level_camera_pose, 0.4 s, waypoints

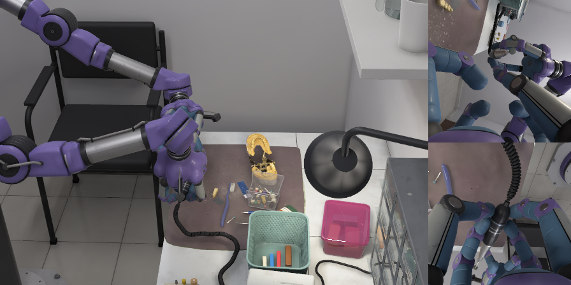R -103 1096 1346, 0 95 31, -73 -21 65, 23, tips 0 -22 175, 24 7 176, 0 20 175, -17 -15 172. L -96 1058 1483, 14 22 -97, 87 -50 1, 14, tips 0 0 179, 34 0 132, 0 -34 132, -34 0 132. Camera 1186, -1 57 82, 100 2 0
R474774587500595531427479565023t500500500i500500500m500500500r500500500 L476765621514522403587450501014t500500500i500500500m500500500r500500500

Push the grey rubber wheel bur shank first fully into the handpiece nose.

R476772588500596529425481563008t500523485i463488474m503467476r530519479 Lt500499499r500500501
